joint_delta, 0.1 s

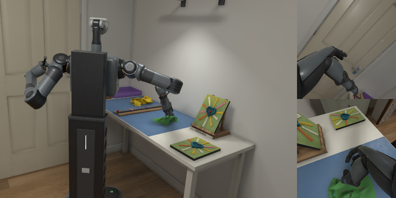R joints -28 73 11 110 -130 98 25, 311 -538 92, 37 -51 -77, -90 1 -44, 12, tips 17 27 108, 26 66 109, 6 44 75, -13 40 67. L joints -51 16 46 141 -95 22 -133, 365 422 381, 91 -40 -12, -41 -91 -11, 96, tips 17 13 122, 29 -106 123, 6 -107 125, -18 -107 121. Torso joints 681. Camera -1472 -352 683, 96 0 -27, 3 -100 8

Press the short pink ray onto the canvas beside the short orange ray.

R638529356521449527444501t499500500i500500500m500500500r500500500 L500501501500500501501500
